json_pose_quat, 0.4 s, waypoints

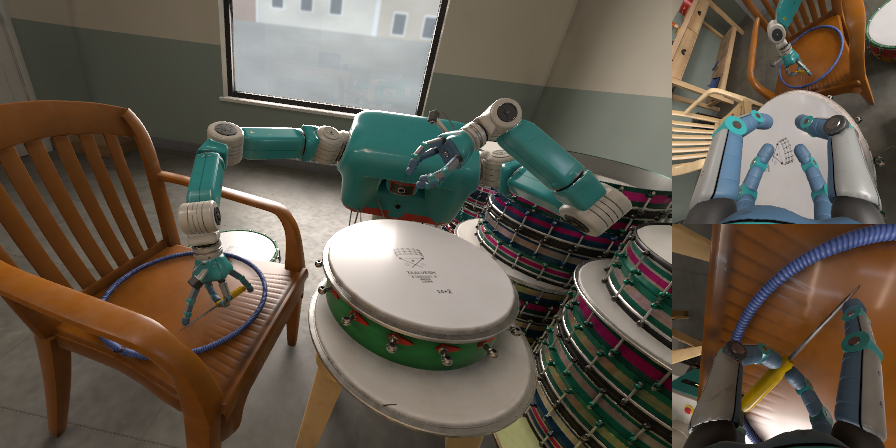R 623 -415 437, 13 21 -97, -55 -80 -25, 10, tips 0 -12 111, 80 0 120, 0 11 111, -80 0 120. L 477 -21 773, 40 -72 -57, -88 -47 -2, 37, tips 0 25 123, 25 0 123, 0 -25 123, -26 0 123. Camera 1123 -128 959, -88 -7 -46, -14 98 11
{"right": {"position": [0.623, -0.415, 0.437], "rotation": [0.121, -0.948, 0.294, -0.031], "gripper": 0.010, "thumb": [0.000, -0.012, 0.111], "index": [0.080, 0.000, 0.120], "middle": [0.000, 0.011, 0.111], "ring": [-0.080, 0.000, 0.120]}, "left": {"position": [0.477, -0.021, 0.773], "rotation": [0.231, 0.756, -0.461, 0.403], "gripper": 0.037, "thumb": [0.000, 0.025, 0.123], "index": [0.025, 0.000, 0.123], "middle": [0.000, -0.025, 0.123], "ring": [-0.026, 0.000, 0.123]}}

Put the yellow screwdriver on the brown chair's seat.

{"right": {"position": [0.624, -0.415, 0.426], "gripper": 0.000, "thumb": [0.000, -0.007, 0.107], "index": [0.078, 0.000, 0.121], "middle": [0.000, 0.002, 0.105], "ring": [-0.075, 0.000, 0.122]}, "left": {"thumb": [0.000, 0.025, 0.124], "index": [0.026, 0.000, 0.123], "middle": [0.000, -0.025, 0.124], "ring": [-0.025, 0.000, 0.123]}}
